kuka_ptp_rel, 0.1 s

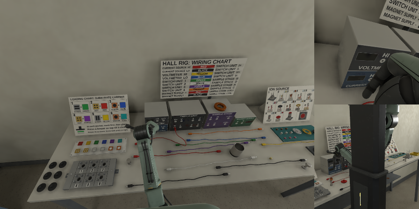R joints -101 16 106 -18 -87 45, 6 593 118, -18 14 -97, 57 82 1, 11, tips 19 35 149, 21 78 150, 8 52 90, -13 48 79. Torso joints 704. Base. Head 86 42. Camera 36 84 841, 5 74 -67, 100 -7 0

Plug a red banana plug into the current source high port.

PTP_REL {A1 -1.51, A2 -0.41, A3 0.08, A4 -2.19, A5 -0.16, A6 5.62}
